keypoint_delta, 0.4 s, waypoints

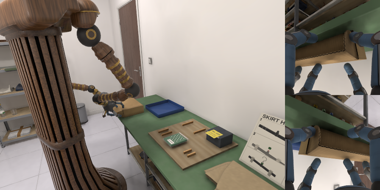R -294 644 1503, 48 68 56, -35 -43 83, 104, tips 0 -65 179, 60 0 179, -2 59 178, -60 0 179. L -375 644 1686, 73 68 -2, -39 43 81, 103, tips 0 64 179, 59 0 179, -3 -58 178, -59 0 179. Base. Camera 710, -3 32 95, 100 8 0

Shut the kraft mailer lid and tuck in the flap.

R505504496485484531511516469t500517496i480500495m502480496r520500495 L498504505508491481492509515t500487497i486500497m503513497r514500497 B500500500
